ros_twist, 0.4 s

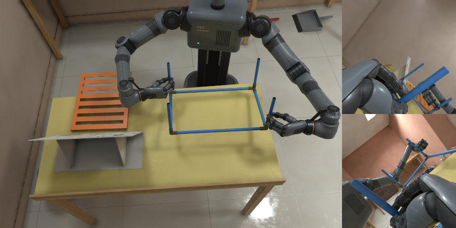R 399 -180 921, -90 40 -17, 38 92 13, 7, tips 16 35 123, 25 58 125, 6 58 125, -13 42 57. L 558 297 978, -53 -84 -15, -83 55 -14, 7, tips 17 -34 123, 24 -57 124, 6 -58 124, -13 -42 56. Base. Camera 1215 70 2051, -48 -15 -86, -20 98 -6

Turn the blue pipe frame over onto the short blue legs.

right_twist: {linear: {x: 0.029, y: 0.000, z: 0.007}, angular: {x: 0.14, y: -0.70, z: -0.10}}
right_gripper: {position: 0.000}
right_thumb: {thumb_x: 0.000, thumb_y: 0.000, thumb_z: 0.000}
right_index: {index_x: 0.000, index_y: 0.000, index_z: 0.000}
right_middle: {middle_x: 0.000, middle_y: 0.000, middle_z: 0.000}
right_ring: {ring_x: 0.000, ring_y: 0.000, ring_z: 0.000}
left_twist: {linear: {x: 0.005, y: -0.029, z: 0.184}, angular: {x: 0.14, y: -0.70, z: -0.10}}
left_gripper: {position: 0.000}
left_thumb: {thumb_x: 0.000, thumb_y: 0.000, thumb_z: 0.000}
left_index: {index_x: 0.000, index_y: 0.000, index_z: 0.000}
left_middle: {middle_x: 0.000, middle_y: 0.000, middle_z: 0.000}
left_ring: {ring_x: 0.000, ring_y: 0.000, ring_z: 0.000}
cmd_vel: {linear: {x: 0.000, y: 0.000}, angular: {z: 0.000}}
